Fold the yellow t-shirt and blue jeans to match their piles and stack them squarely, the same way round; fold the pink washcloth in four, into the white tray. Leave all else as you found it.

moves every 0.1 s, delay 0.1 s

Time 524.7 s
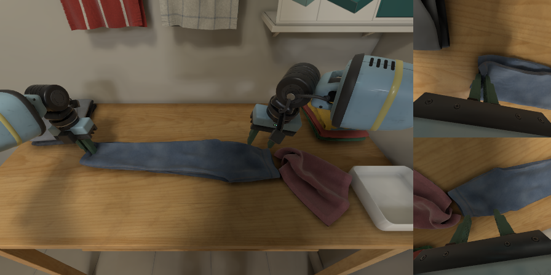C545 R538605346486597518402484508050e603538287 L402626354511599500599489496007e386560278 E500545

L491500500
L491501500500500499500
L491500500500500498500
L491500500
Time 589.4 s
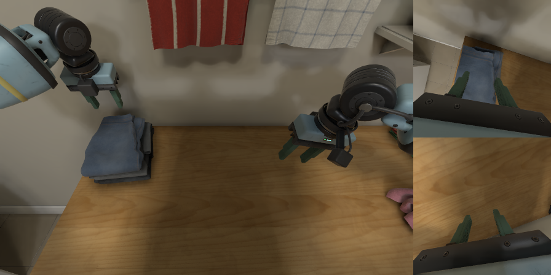C545 R553596325480596517402479499049e625547270 L429583361496597524600502508056e391545283 E500545

L510493486
L510495487500501500500
L510497488500501500500
L509498490
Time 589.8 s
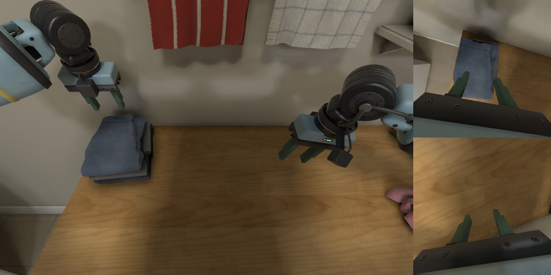C545 R553596325480596517402479499049e625547270 L433580354496597524600503506056e388544282 E500545

L507499492500501500500
L504500496
hold
L500500500
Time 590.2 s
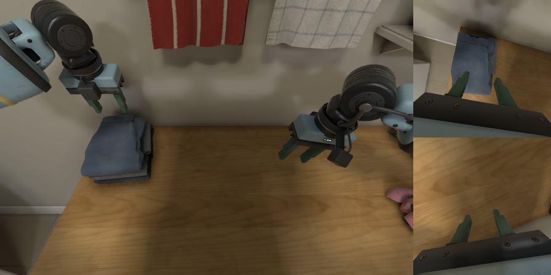C545 R553596325480596517402479499049e625547270 L436580351496597524600503505056e388544281 E500545

hold
R500500500500501500500 L501500500500501500500
R499500500499504500500 L505501500500504501500
R498500499498507501500 L508502500500508502500
R498500499498510501500 L510502500500510502500
